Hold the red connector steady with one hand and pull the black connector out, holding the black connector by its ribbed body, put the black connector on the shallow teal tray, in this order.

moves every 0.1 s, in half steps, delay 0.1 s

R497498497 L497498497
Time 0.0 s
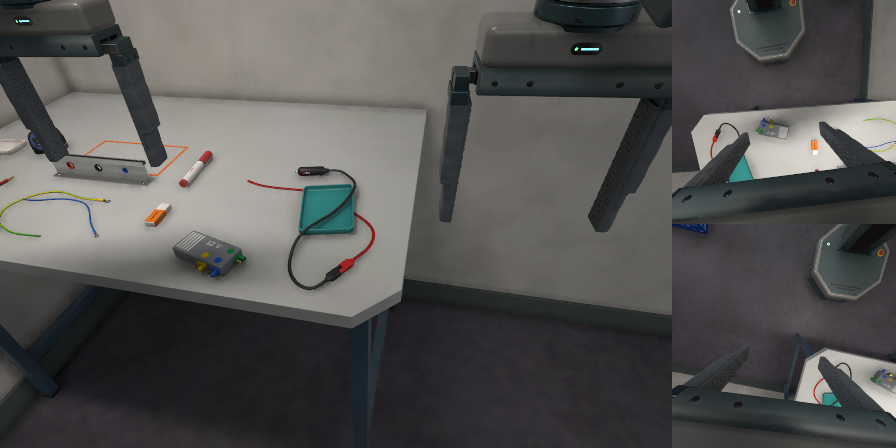C539 R539561327500600500401500516128e557471247 L424559362500600500401500516128e342504341

R496500499 L497502497
R498510499e497514508 L499512497e504516501
R498524499e497528508 L498526499e504530501
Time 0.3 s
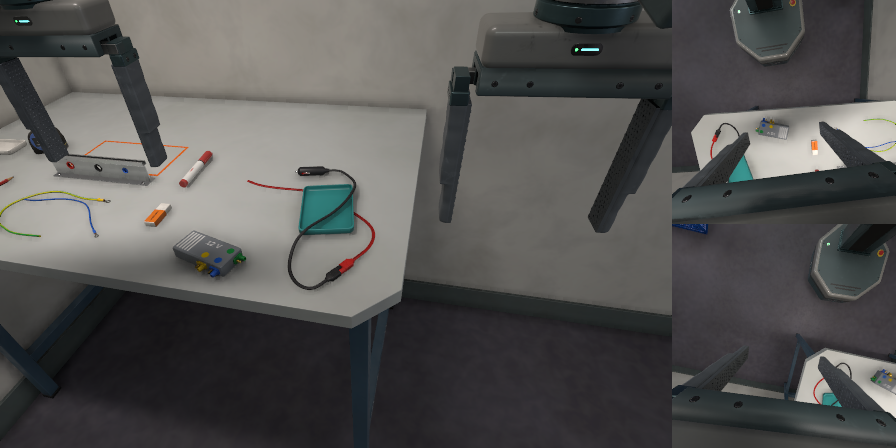C539 R539561327500600500401500516128e557471247 L424559361500600500401500516128e342504341

R499540497e498544506 L498540499e504546501
R499552497e500552506 L498552499e502554501
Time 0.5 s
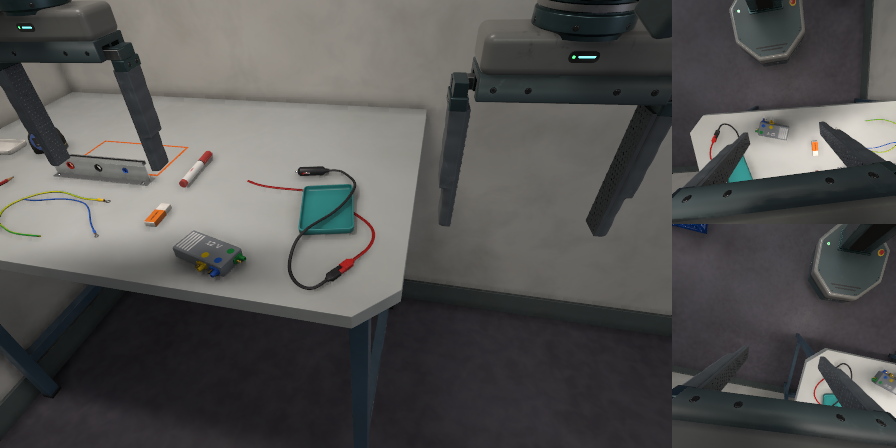C539 R539563327500600500401500516128e557473247 L424561361500600500401500516128e342506341

R499560497e501556509 L499560497e501560503
R496554499e499554508 L497554497e502556501
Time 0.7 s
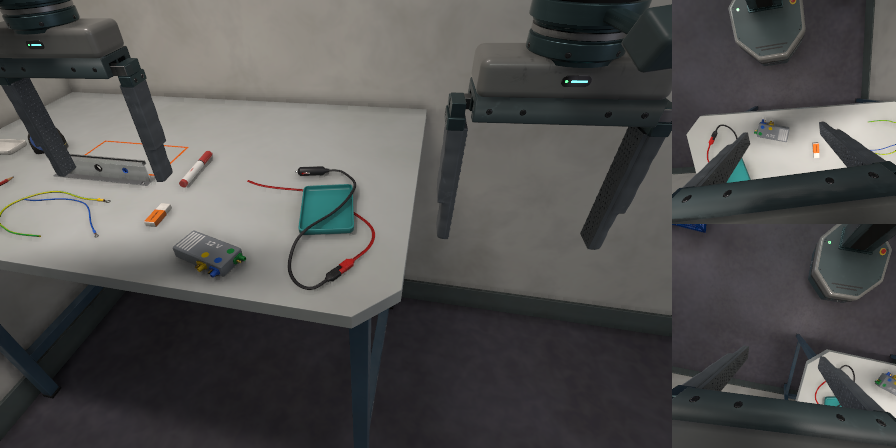C539 R539568327500600500401500516128e557477247 L424566362500600500401500516128e342510341

R496552499e499554508 L496552499e502556501
R496548499e498554506 L496550499e502554501
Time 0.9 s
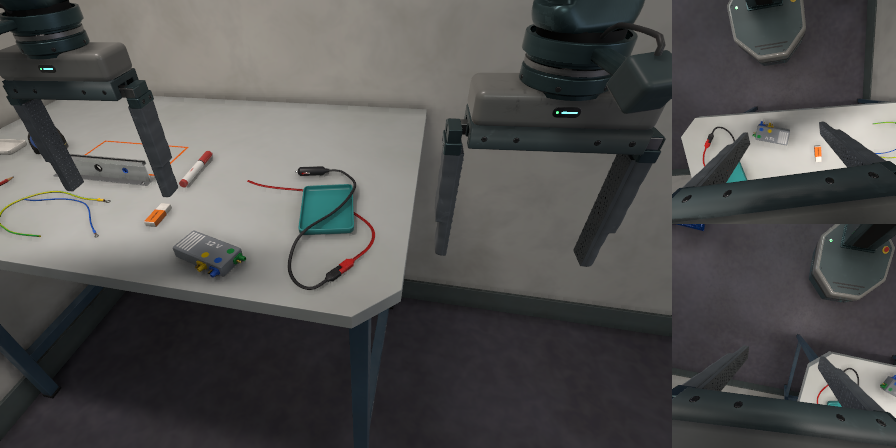C539 R539574327500600500401500516128e557482247 L424571361500600500401500516128e342515342

R497548497e498554506 L498550499e504556501
R499552497e500554506 L499552497e504556501
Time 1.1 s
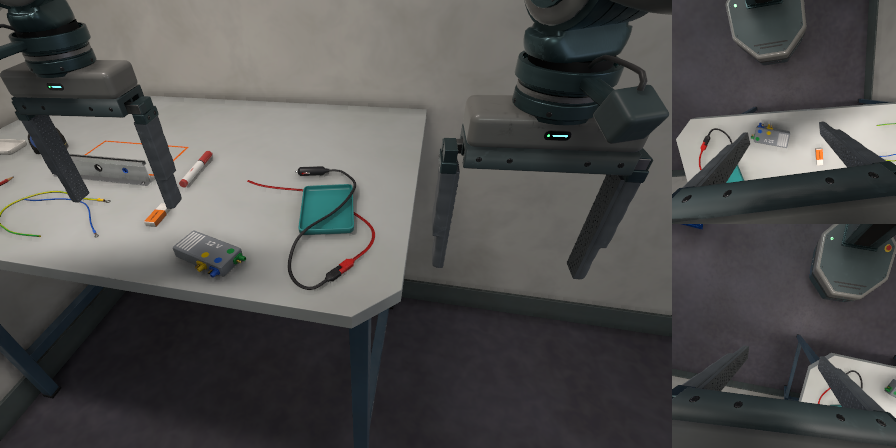C539 R539578327500600500401500516128e557487247 L424576361500600500401500516128e342520341

R499548497e500552506 L499548497e504554501
R498548499e500550506 L499548497e502552501
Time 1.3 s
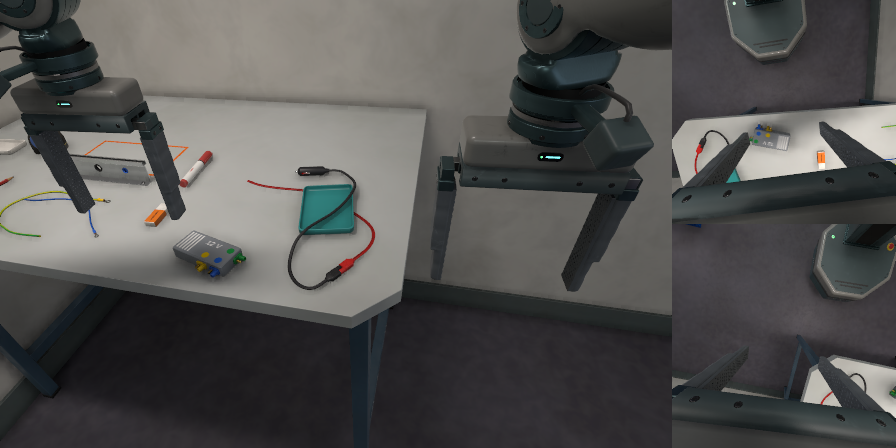C539 R539583327500600500401500516128e557491247 L424580362500600500401500516128e342525342

R496544499e498548506 L498546499e502550501
R496542499e498548506 L498544499e502548501
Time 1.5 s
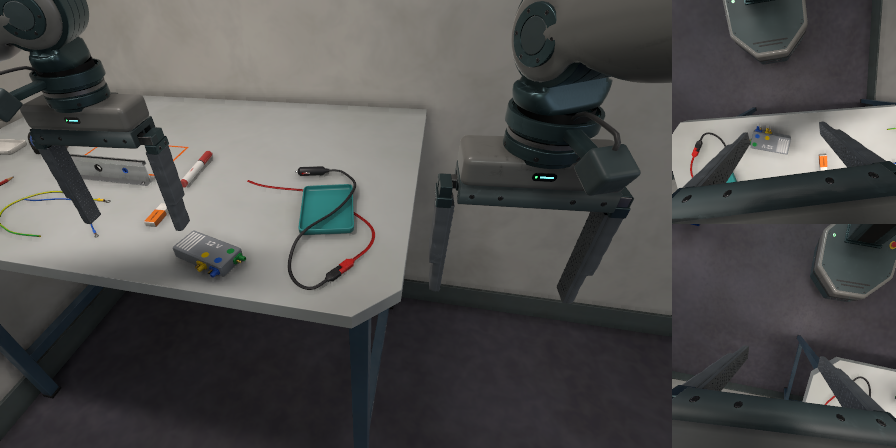C539 R539587327500600500401500516128e557496247 L424585361500600500401500516128e342529342

R497542497e498548506 L496544499e502548501
R499542497e498548506 L499542497e502548501
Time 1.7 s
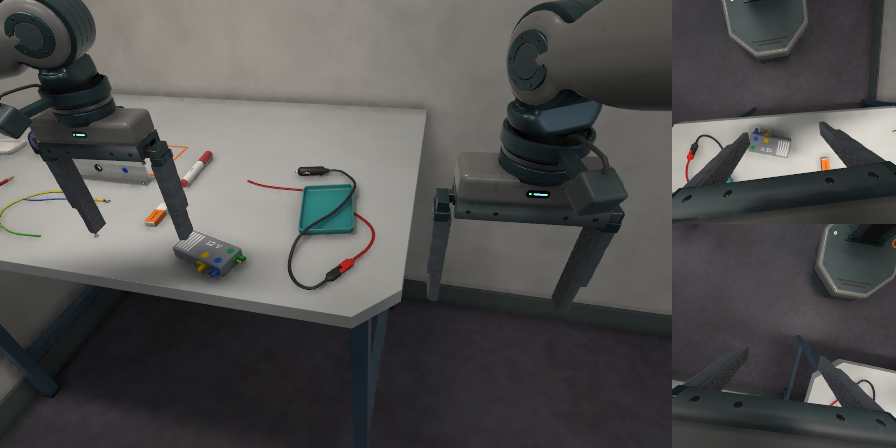C539 R539592327500600500401500516128e557500247 L424589361500600500401500516128e342533342

R499544497e498548506 L499544497e502550501
R498538499e498548506 L499538497e504546499
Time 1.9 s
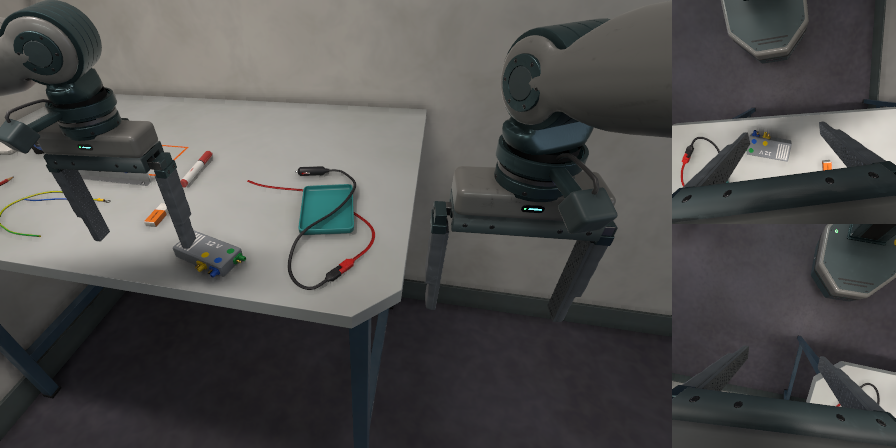C539 R539595327500600500401500516128e557504247 L424593361500600500401500516128e342537342

R498528499e497540503 L498528499e504538499
hold
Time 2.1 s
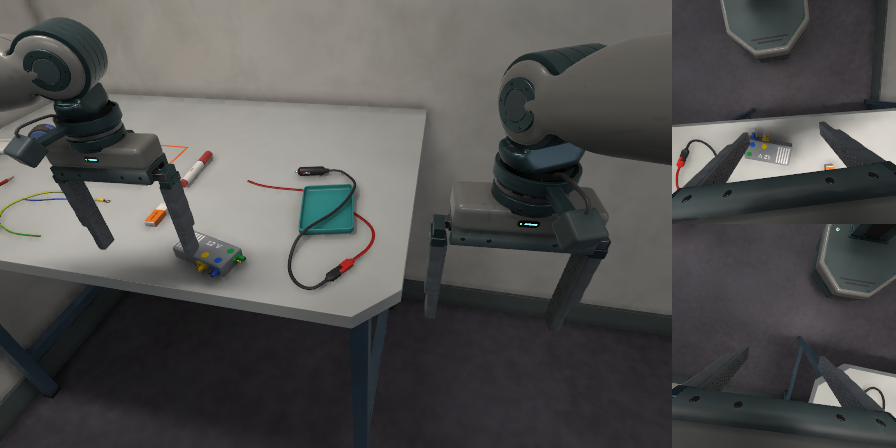C539 R539600327500600500401500516128e557508247 L424597361500600500401500516128e342542341

hold
hold
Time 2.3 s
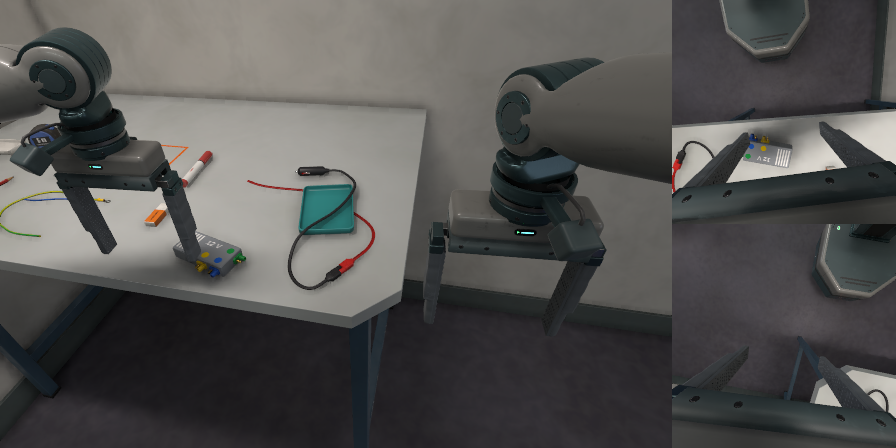C539 R539601327500600500401500516128e557511247 L424599362500600500401500516128e342544341

hold
hold
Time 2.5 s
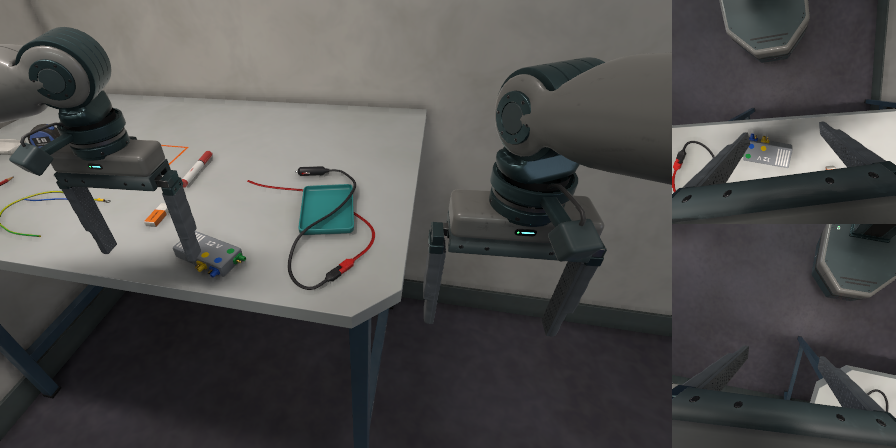C539 R539601327500600500401500516128e557511247 L424598361500600500401500516128e342544341

hold
R490494505500502500460 L506498494504502499460
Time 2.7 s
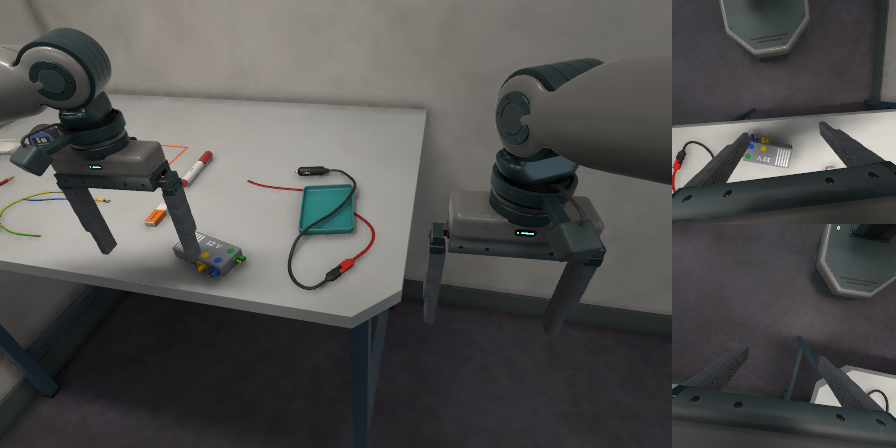C539 R539601327500600500401500516128e557511247 L424599362500600500401500516128e342544341

R481490510501504498460 L520496490509506499460
R469486523503508499460 L544492484517514495460
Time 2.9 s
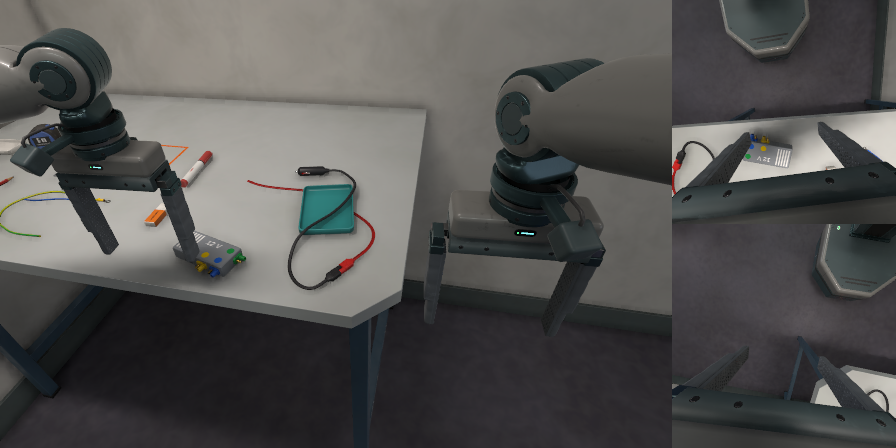C539 R539601328500600500401500517113e557511247 L424599361500600500401500516107e342544341

R459482532503514499460 L564490480524520493460
R446476547504518499467 L581486475529524491473
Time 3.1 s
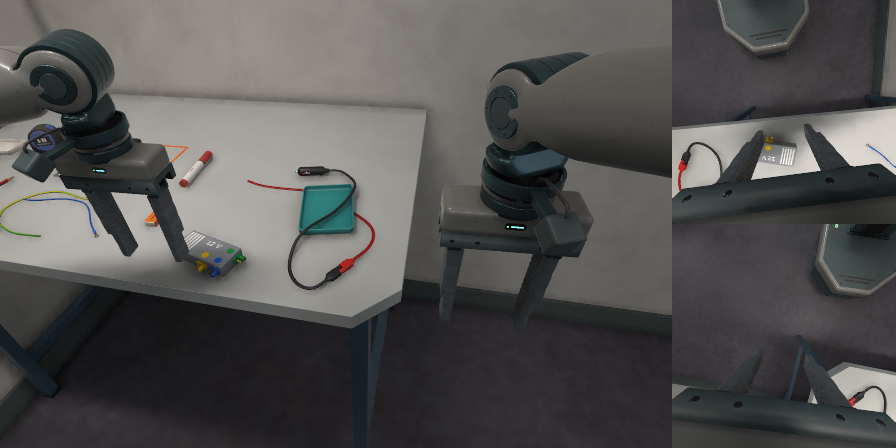C539 R537600329500600500402500518073e555509249 L427598360501600504402500520067e344543341

R431472558504522499500e459480564 L590486472531526490500
R421470568504524499500e467500571 L594488474532528488500
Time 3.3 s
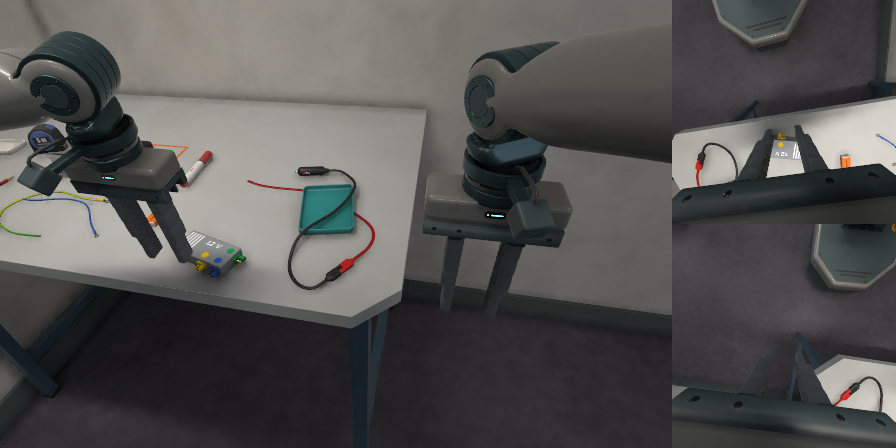C539 R533599333500600501403500524040e552507252 L434597359503599513404500527040e348542341

R415470572504528499500e469512576 L595490476532528486500
R417474575505530498500e468518578 L596494479531528483500
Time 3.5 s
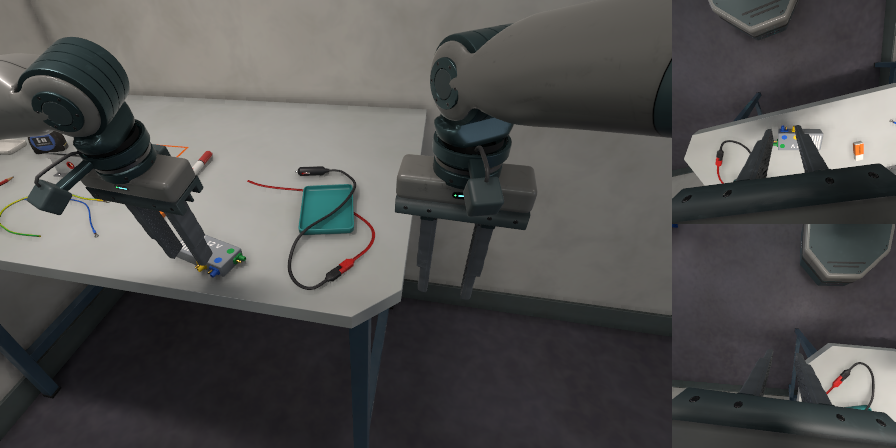C539 R526596339501600502405500531040e548506258 L443596356508597522406500535040e353540341

R415476574505530498500e457510580 L596494479531528483500
R415484574505530498500e454514583 L596498481530530481500
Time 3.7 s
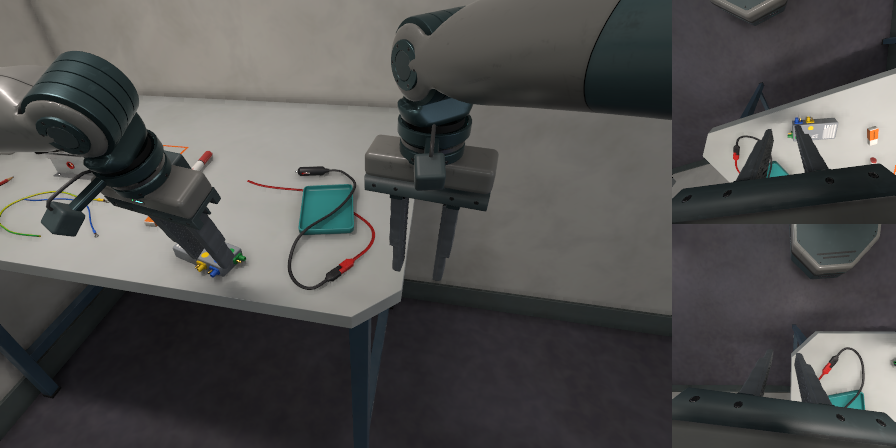C539 R519594345502600503408500539040e545507265 L452596355514594530409500542040e358540341

R414490576507532498500e449516584 L596502485530530481500
R421506574507534498500e451528585 L594510491529528478500
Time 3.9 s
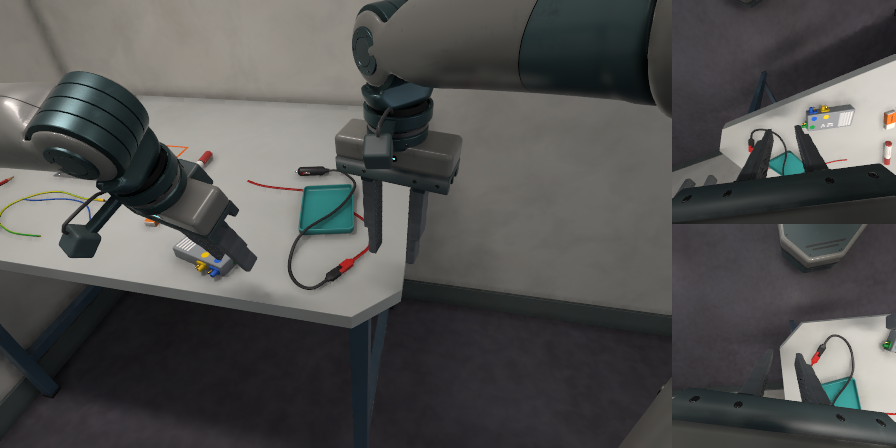C539 R511592352503600504412501548040e541507272 L460596353521590538413499550040e362540340

R427522570508536496500e468558584 L594518499527528478500
R447538555506532496500e487578574 L587526507525528477500
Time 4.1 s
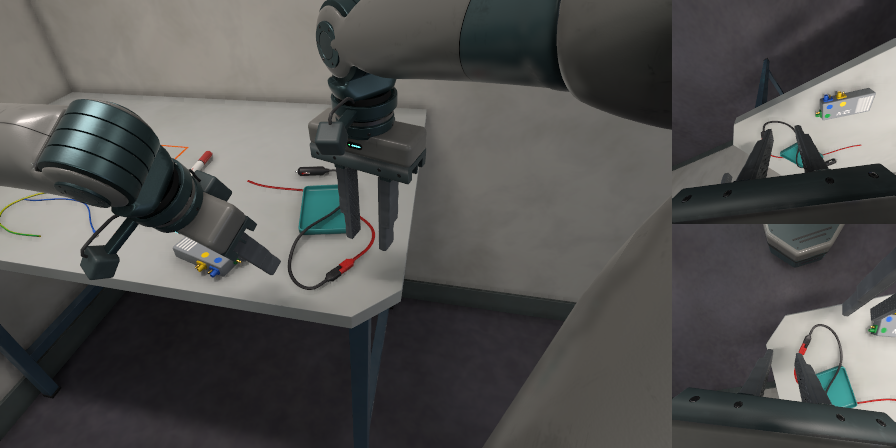C539 R504592359504600505418500557040e536509279 L469597353530585543418499558040e366542340

R465548539505526498500e501582558 L578532514522524478500
R484542522504516499500e503558535 L555530517517518483500
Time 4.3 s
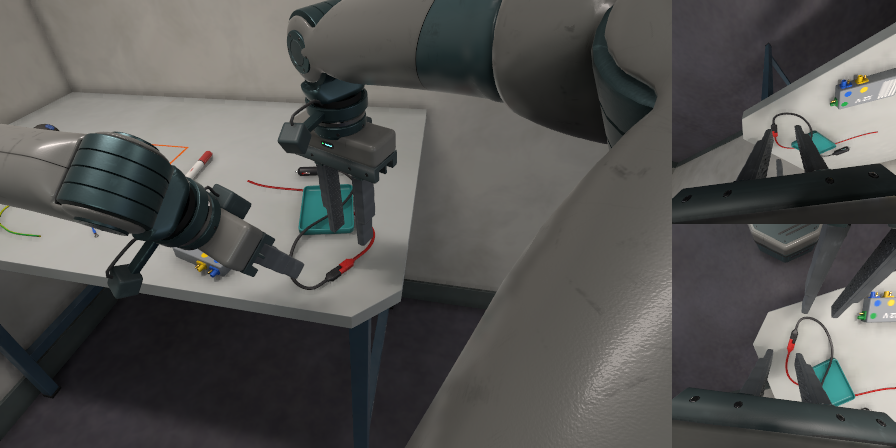C539 R498595364506600506424501565040e535515286 L477599353539579547423500564040e368545341

R490530509503510499500e502536520 L535522514510512489500
R495514502 L514510509506506494500
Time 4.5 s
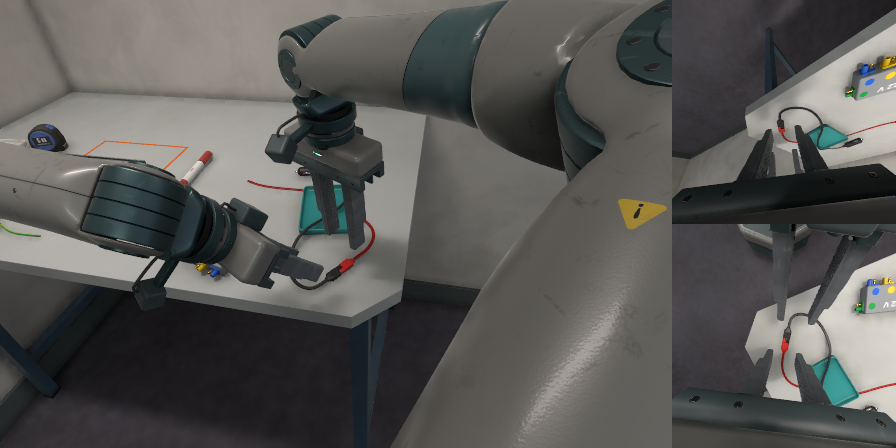C539 R497600367507600507428501570040e535521289 L483602355546574548428500569040e370550341

L503504503
hold
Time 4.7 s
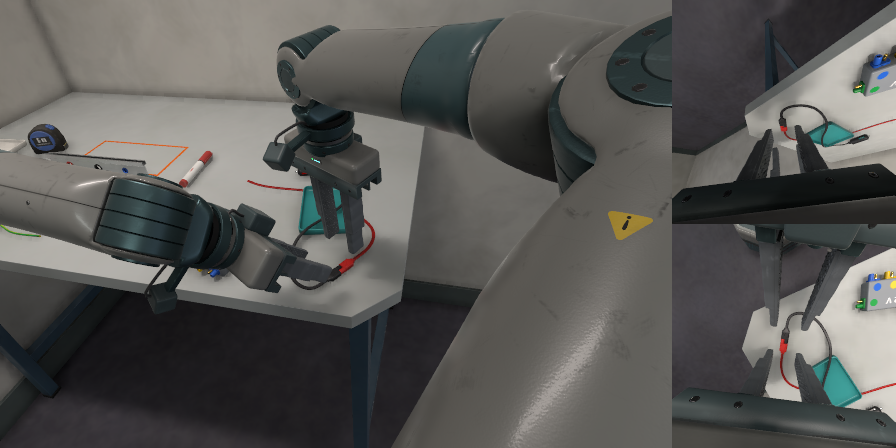C539 R496602367508599507430500571040e535522290 L485603356549572549429500571040e370552341

hold
hold
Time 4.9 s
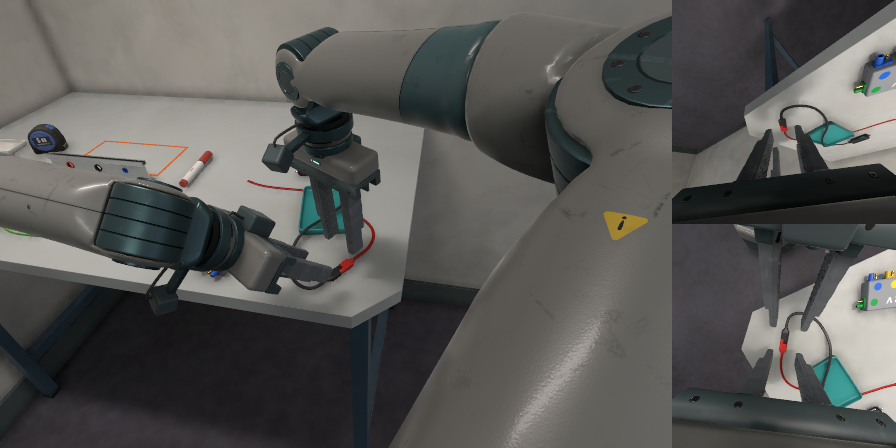C539 R496602367508599507430500571040e535523290 L485604356549572549430500571040e369552341

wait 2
R497496497 L497496497
hold
R497496497
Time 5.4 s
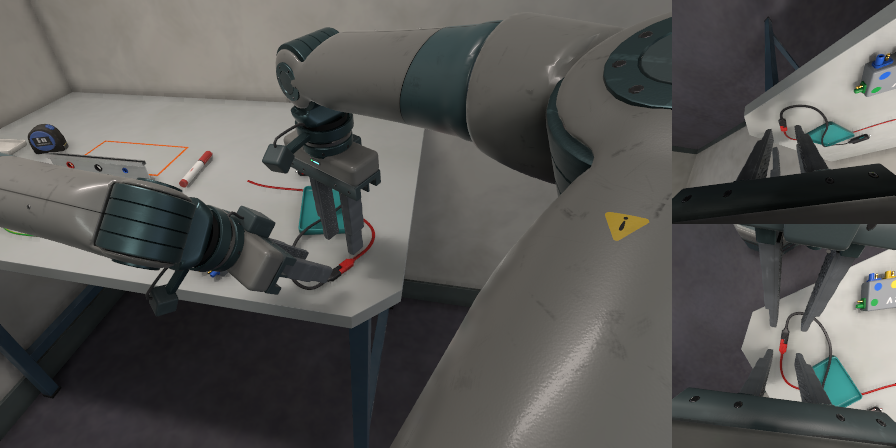C539 R496602367508599507430500571040e535523290 L485604356549572549430500571040e369552341

L496496499
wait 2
R499504497 L500500500
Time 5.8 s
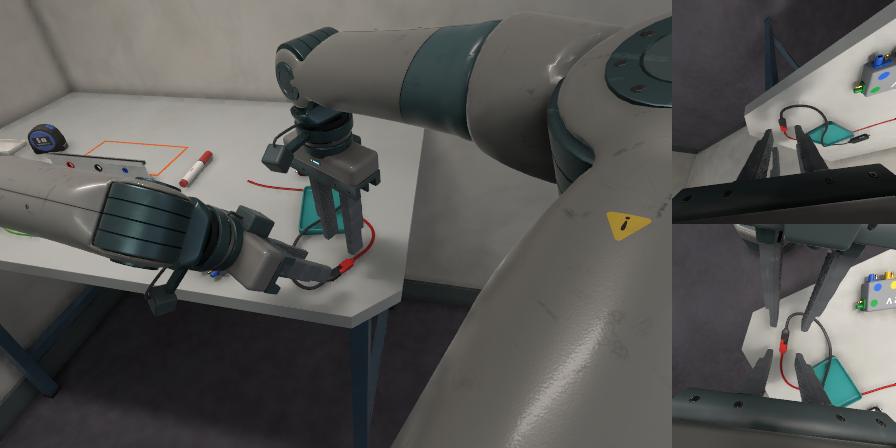C539 R496602367508599507430500571040e535522290 L485603356549572549429500571040e369552341

R501514498 L502502501
R502532501 L505508504
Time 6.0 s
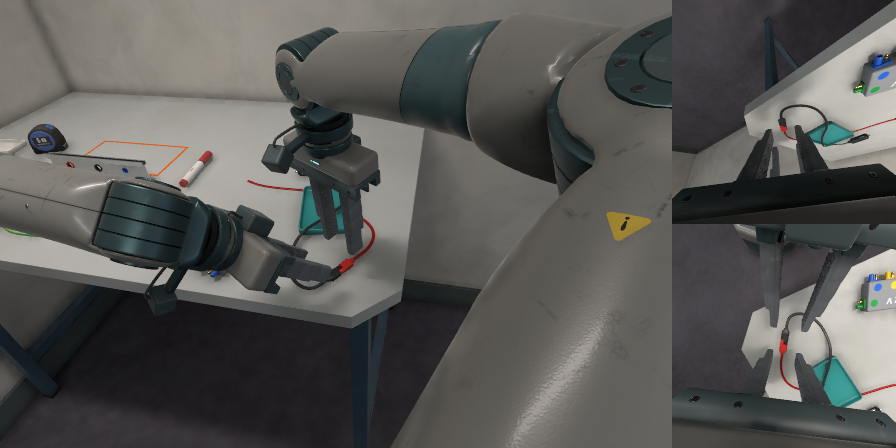C539 R496602367508599507430500571040e535522290 L485603356549572549429500571040e369552341

R504544501 L508512507
R504548501 L511516510
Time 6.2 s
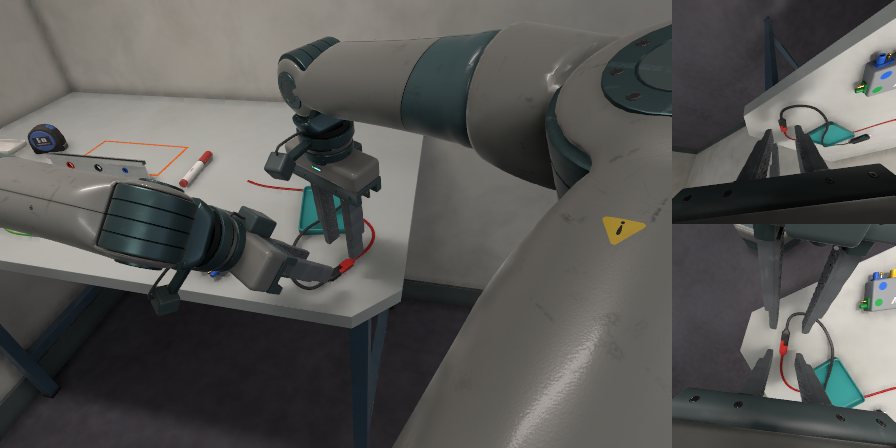C539 R497605367508599507430500571040e535523290 L486604357549572549429500571040e370553341

R503544503502500501500 L514520514
R503534503 L514520514
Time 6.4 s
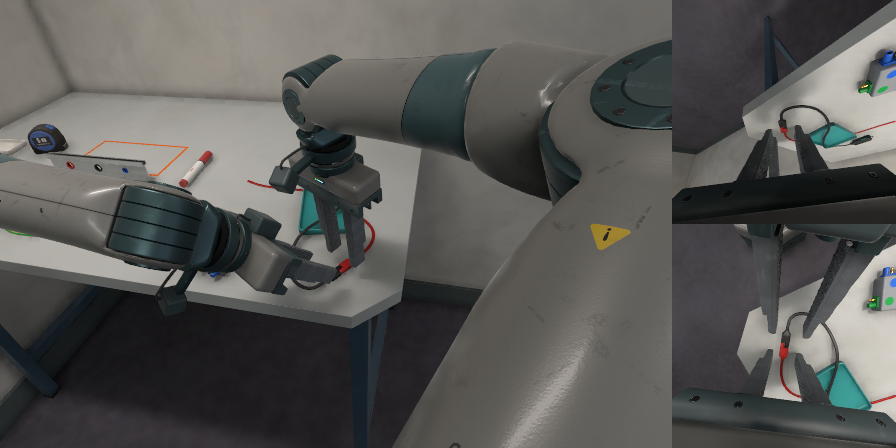C539 R497610367508599507430500571040e536525291 L487606358549572549429500571040e370554341

R502526501 L514520514e513512498
R501514498 L513518511
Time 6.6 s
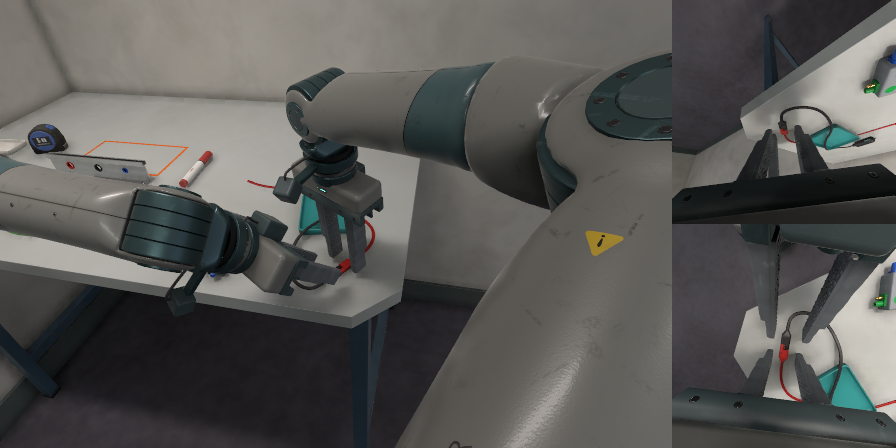C539 R497613368508599508430500571040e536527292 L489608359549572549429500571040e372556341

R499504497500500500460 L511516510500502500500
L510514508
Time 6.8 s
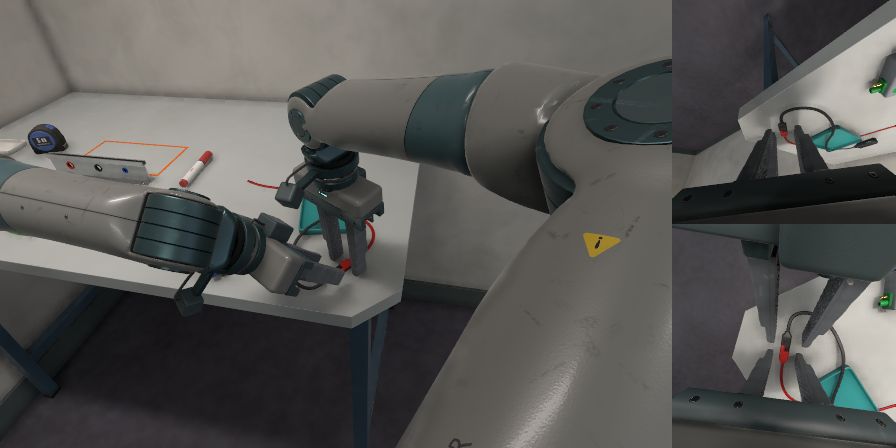C539 R498614368508599508430500571040e536528292 L490610361549572549430500571040e373556341

L509512510
R498492499 L506510506
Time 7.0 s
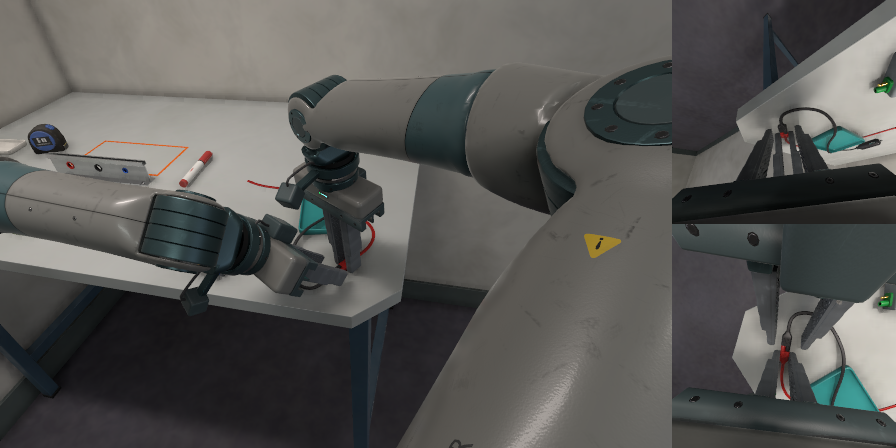C539 R498614368507599508430500571016e536528292 L491611362549572549430500571040e374557341

R498488499 L504506506
hold
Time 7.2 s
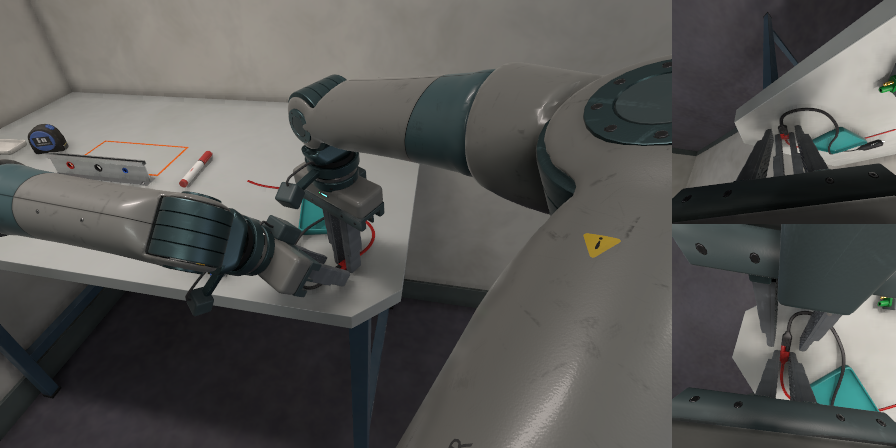C539 R498614368507599508430500571016e536528292 L492612362549572548430500571040e374558341

hold
hold
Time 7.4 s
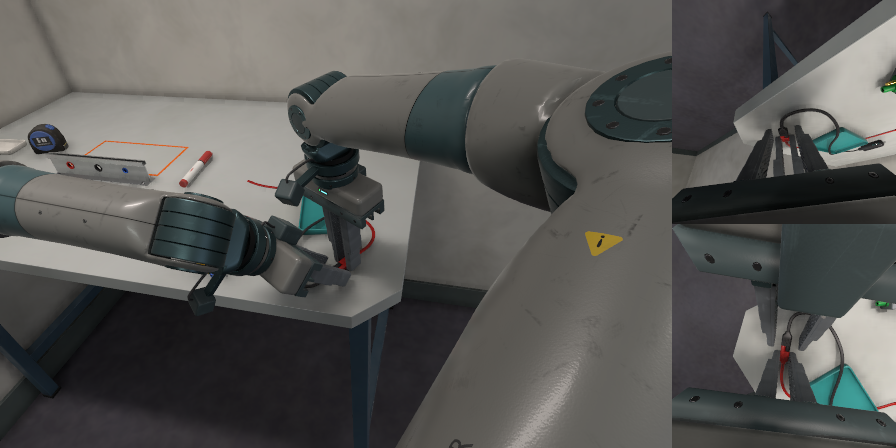C539 R498613368507599508430500571016e536527292 L492613363550572549430500572040e375558341

L499498497500500500460
hold
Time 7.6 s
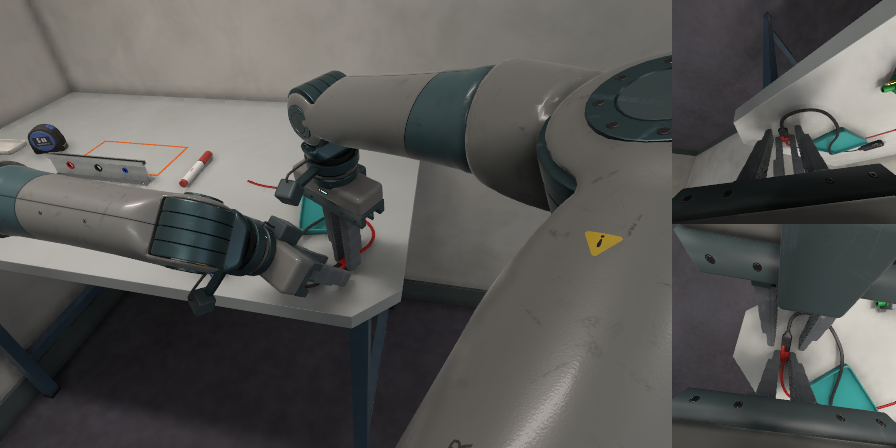C539 R498613368507599508430500571016e536527292 L492613363550572549430500572040e375558341

hold
L496498499
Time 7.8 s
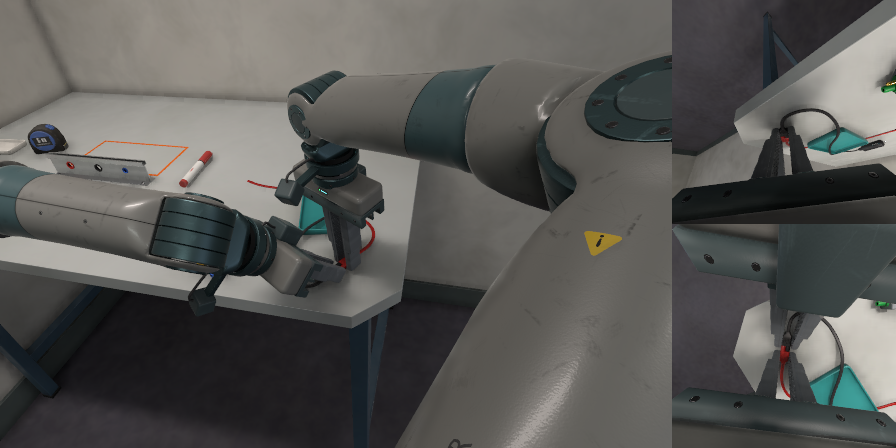C539 R498613368507599508430500571016e536527292 L492613363549572549430500572016e375558341

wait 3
L493498495
L491498490
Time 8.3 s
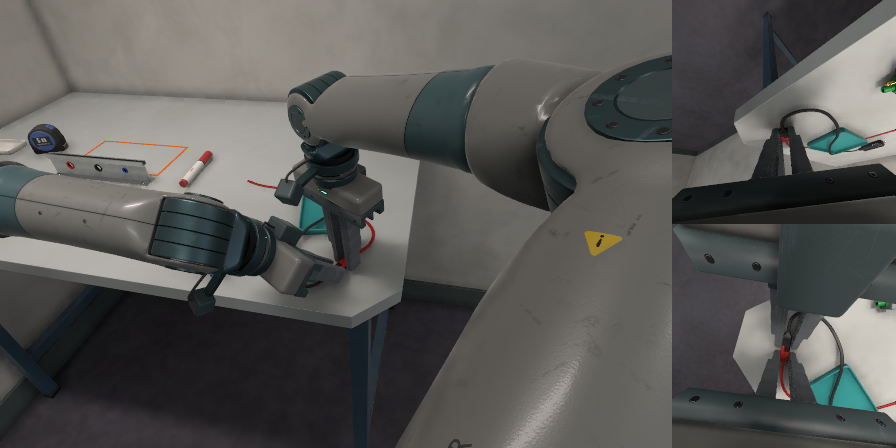C539 R497613368507599508430500571016e536527292 L492613363550572548430500572016e375558341

L486498486
L481498481
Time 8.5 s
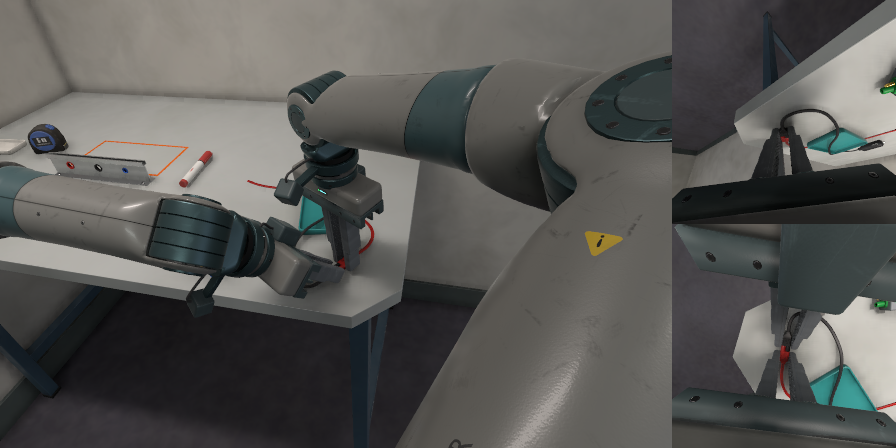C539 R497613368507600507430500571016e536527292 L492613362550572549430500571016e374559341

L478498478
L475498474497500501500
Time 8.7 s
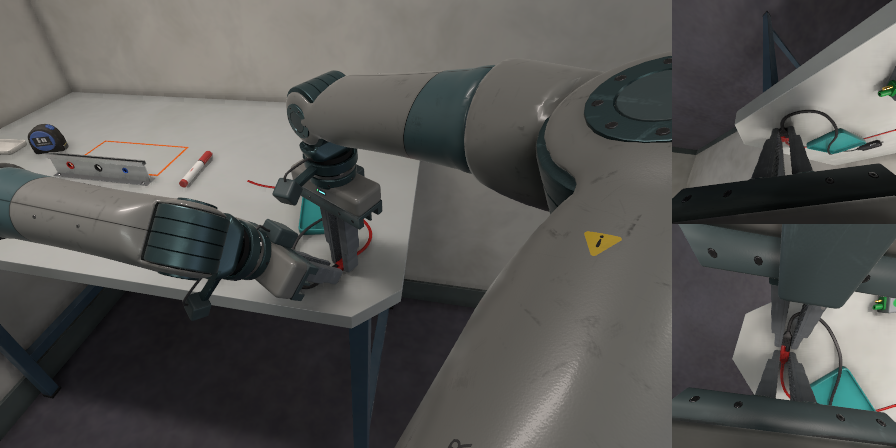C539 R496613367506600506430500571016e536527292 L491613362550571549430500571016e373559341

L475496474
L476490477
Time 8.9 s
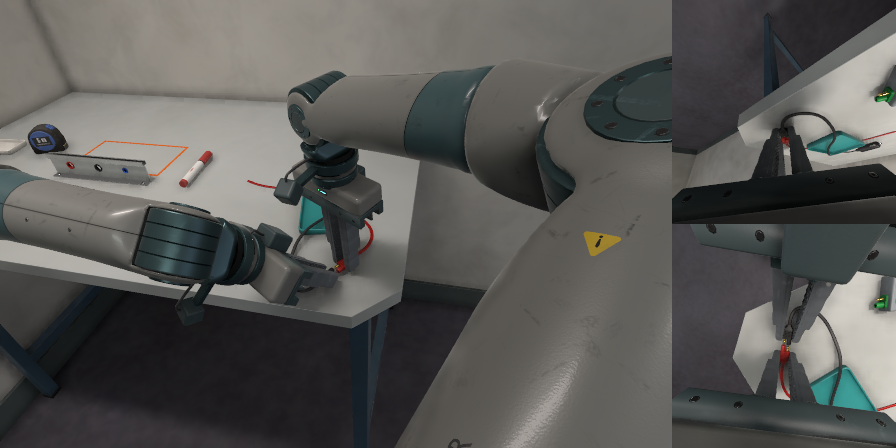C539 R497613368507600507430500571016e536528292 L489613359550572549430500571016e372559341

L484486486
L489486490
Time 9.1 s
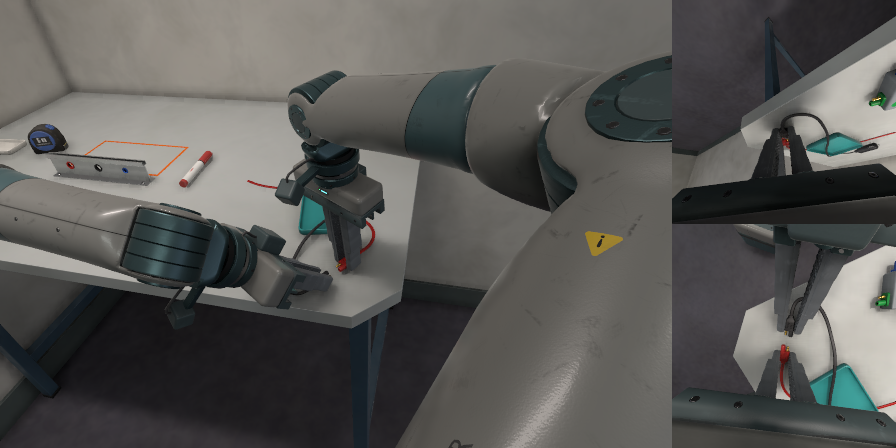C539 R498613368507599508430500571016e536527292 L487612358550572549430500571016e371558342

hold
L497494497
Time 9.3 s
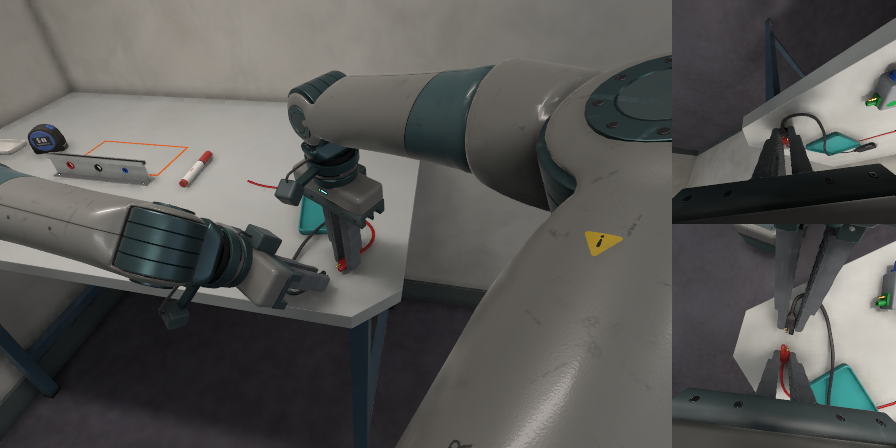C539 R498613368507599508430500571016e536527292 L486611357550572548430500571016e370558342

hold
hold
R497502497
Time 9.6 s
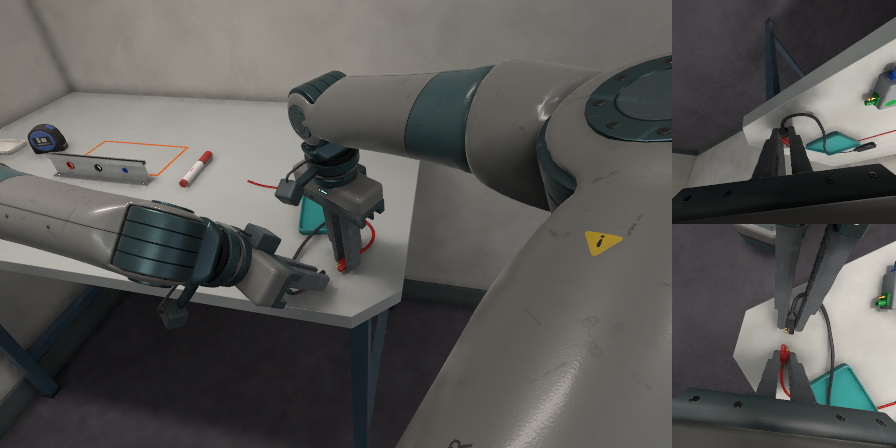C539 R498613368507599508430500571016e536527292 L486611357550572548430500571016e370557342

R499506497500500500524
R498506499
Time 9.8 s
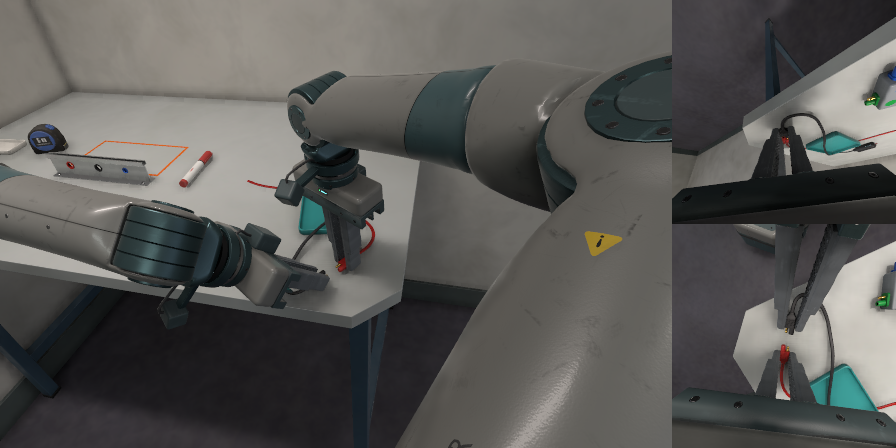C539 R498614368507599508430500571016e536527292 L486611357550572548430500571016e370557342

R498502499
hold
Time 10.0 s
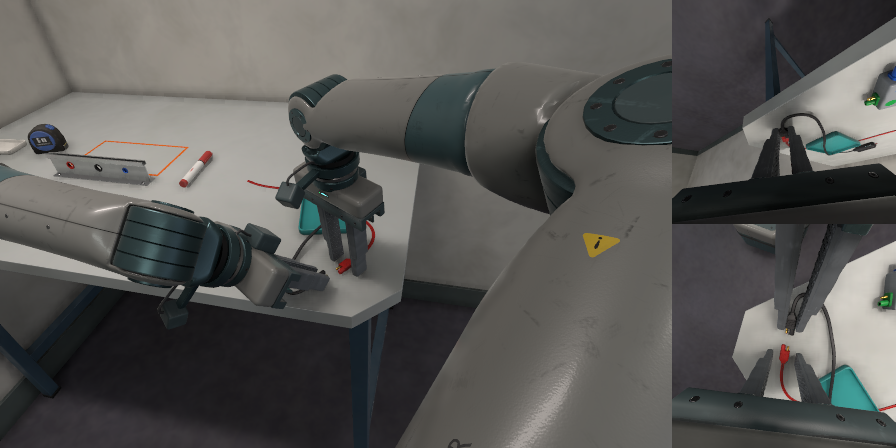C539 R498614368507599507430500571040e536528292 L486611357550572548430500571016e370557342

R499496497
R501486498
R501478498 Le503492499
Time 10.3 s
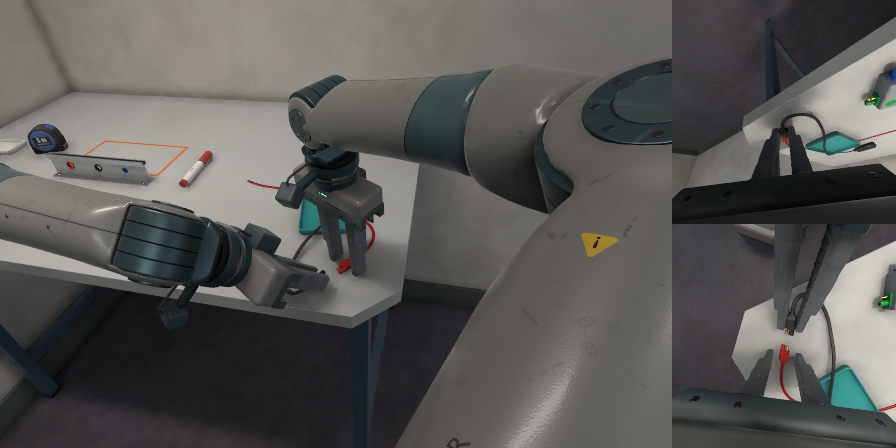C539 R498615368507599507430500571040e536528292 L486611357550572548430500571016e370557342

R500480500 Le503472497
L499496497e502450494
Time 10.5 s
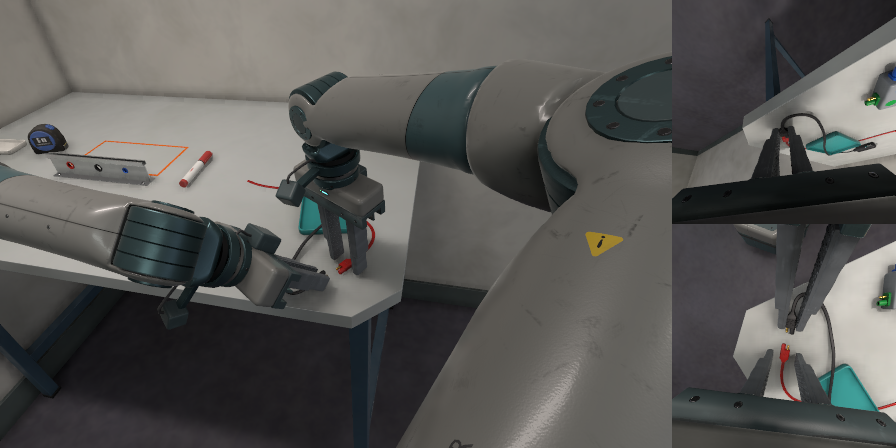C539 R498613368507599508430500571040e536527292 L486611357550572548430500571016e370557342

Le508436490
Le507430487
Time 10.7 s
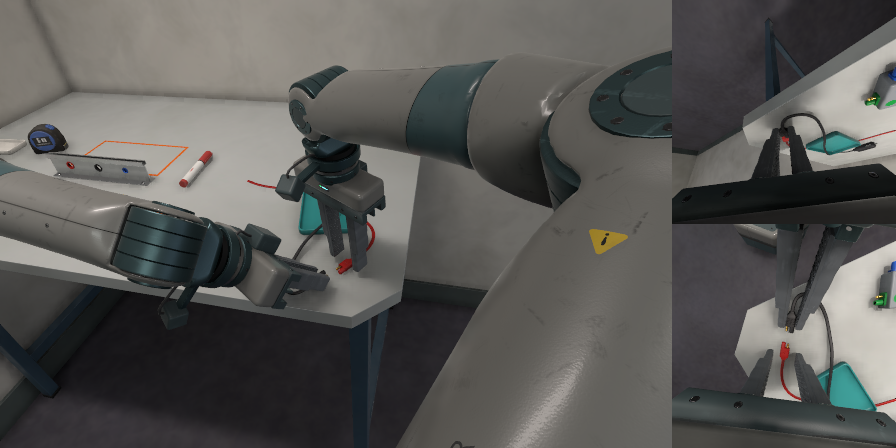C539 R498612368507599508430500571040e536527291 L486611357550572549430500571016e370553341

R499496497 Le512432485
R507478498e503502497 L497494503500494500500e516444484
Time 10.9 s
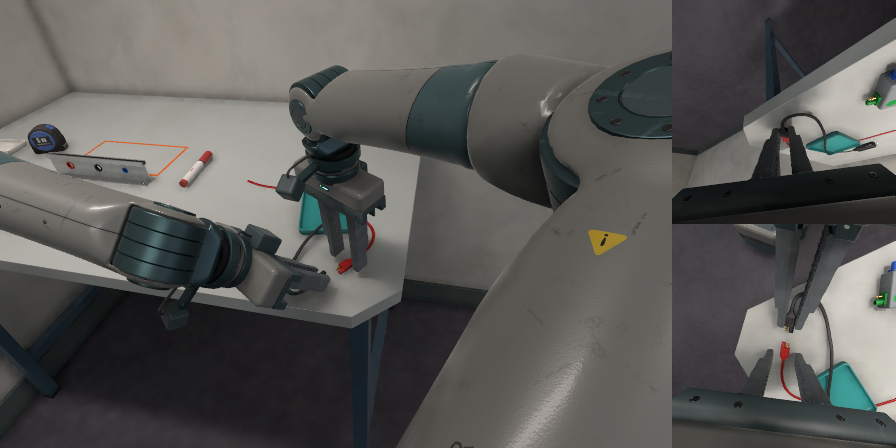C539 R498612368507599507430500571040e536527291 L486611357550572549430500571016e371547340

R522452497e508494488 L496486511500484500500e524464485
R545432499 L498474525500472500500e532476486
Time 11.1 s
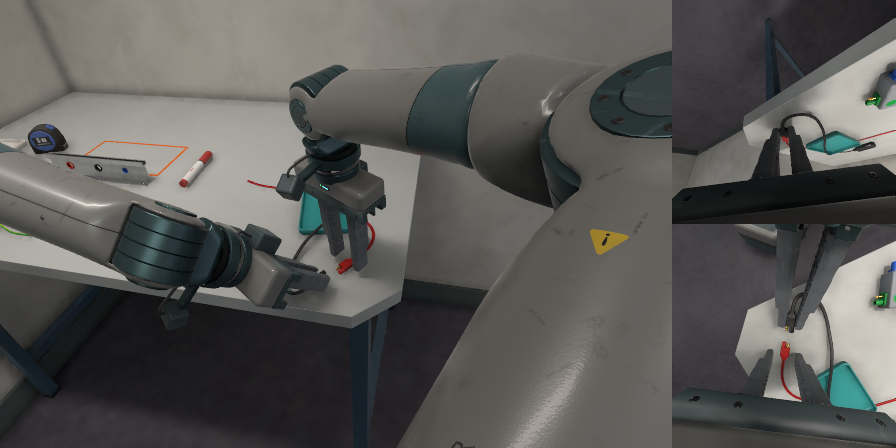C539 R498611368507599507430500571040e536527291 L486611357549572549429500571016e372541339

R565424495 L499458540500462500500e539478484
R582426495 L501448558500458500500e545474480
